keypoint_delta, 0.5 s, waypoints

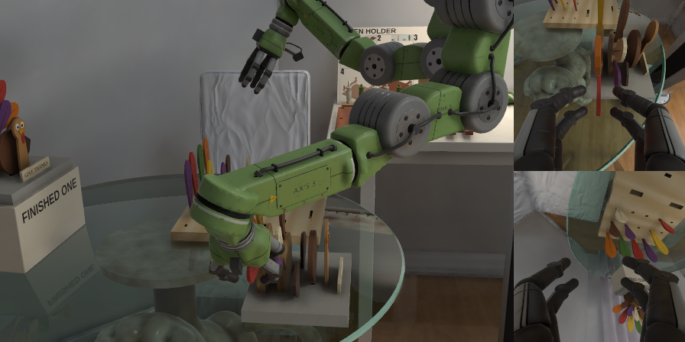R -30 363 1790, -52 85 -11, 12 -5 -99, 75, tips 18 -49 147, 18 41 147, -18 42 147, -18 -42 147. L -29 519 1028, 11 72 68, 99 0 -16, 38, tips 18 27 147, 18 -27 146, -18 -26 147, -18 25 147. Base. Camera 651, -1 32 95, 100 3 0

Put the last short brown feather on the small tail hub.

R481521460532503499482505584t500520500i500477500m500477500r500523500 L487463445537518472454517486t500521500i500479500m500478500r500522500 B500500500
